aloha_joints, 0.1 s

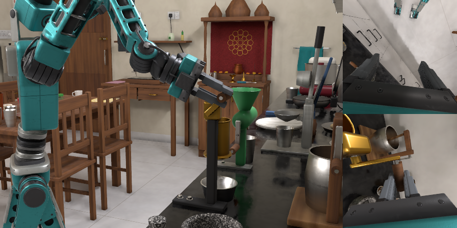R joints 153 17 122 113 128 42 142, 412 -622 313, 78 -44 -44, 32 -32 89, 22. L joints 132 7 -92 85 131 -97 80, 345 -43 406, 0 0 -100, 0 100 0, 94. Torso joints 238. Camera -43 -1416 456, 37 91 -20, 93 -38 -1
[2.295, 0.116, -1.600, 1.477, 2.285, -1.688, 1.393, 1.00, 2.677, 0.302, 2.134, 1.964, 2.225, 0.728, 2.470, 0.23, 0.238]

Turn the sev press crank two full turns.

[2.295, 0.123, -1.599, 1.489, 2.284, -1.683, 1.398, 1.00, 2.719, 0.167, 2.049, 2.109, 2.176, 0.800, 2.531, 0.00, 0.240]
